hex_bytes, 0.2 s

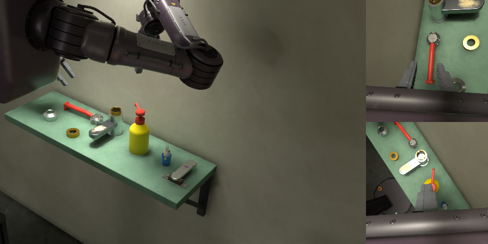R -85 644 1344, -19 92 35, 88 0 47, 0. L -363 805 1542, 57 82 1, -45 33 -83, 36. Base. Camera 971, 5 53 85, 100 -9 0

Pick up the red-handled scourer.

7FB8047FF800800800FFF8078027FF800800800AC388E7EC7EC
